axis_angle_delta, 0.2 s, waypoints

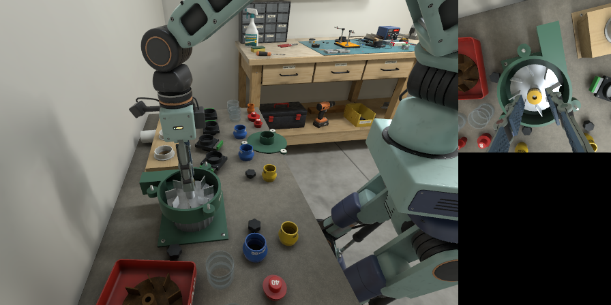R 546 153 143, -1 1 -100, 36 -93 -1, 44. Base. Camera 356 551 505, 18 -80 -57, -98 -21 -2

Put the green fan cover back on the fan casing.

position: -0.4 -1.1 2.4; rotation: 0.00 -0.01 1.00 6.9
base: 0.0 0.0 0.0
